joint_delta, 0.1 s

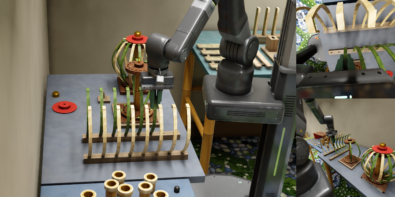R joints -52 34 99 -3 49 -46, 378 293 931, 1 -5 -100, 98 18 0, 10. Torso joints 471. Base. Camera 410 1807 1742, 0 -89 -46, -100 -2 5

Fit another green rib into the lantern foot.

R500493498498511500490 B500500500
